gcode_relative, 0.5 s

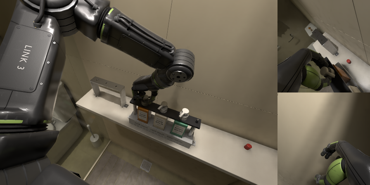R 436 -168 691, 26 5 -96, 95 16 26, 52, tips 15 13 124, 24 81 126, 6 80 125, -10 40 66, -21 39 59. L 418 152 178, 0 1 -100, -20 -98 0, 28, tips 15 -25 125, 24 -68 126, 6 -69 126, -10 -40 66, -21 -39 60. Base. Head 25 44. Camera 98 33 537, 66 30 -69, 42 -91 0

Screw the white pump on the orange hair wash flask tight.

T1 G91 G1 X0.0 Y0.3 Z0.0 A0.0 B0.0 C0.0 S52.4
T2 G91 G1 X0.2 Y0.2 Z-8.2 A0.2 B-0.2 C0.2 S8.1
T2 M100 (thumb) 1.8 -10.3 -4.6
T2 M100 (index) -1.0 2.9 -2.5
T2 M100 (middle) 0.0 1.3 -3.2
T2 M100 (ring) 0.1 0.1 -2.7
T2 M100 (little) 0.2 0.0 -2.6
